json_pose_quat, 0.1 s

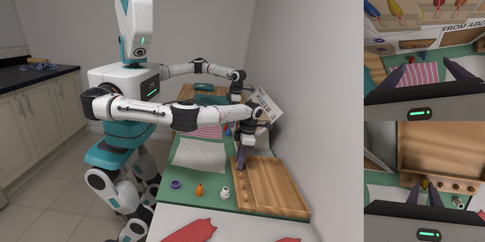R 573 -37 47, 0 0 -100, 14 -99 0, 28. L 514 285 104, 0 0 -100, 14 -99 0, 128. Base. Camera 475 -746 577, -21 87 -45, 96 26 5
{"right": {"position": [0.573, -0.037, 0.047], "rotation": [0.002, 0.998, 0.068, -0.001], "gripper": 0.028}, "left": {"position": [0.514, 0.285, 0.104], "rotation": [0.002, 0.997, 0.072, -0.002], "gripper": 0.128}, "base": [0.000, 0.000, 0.000]}

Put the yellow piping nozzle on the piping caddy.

{"right": {"position": [0.573, -0.037, 0.037], "gripper": 0.000}}
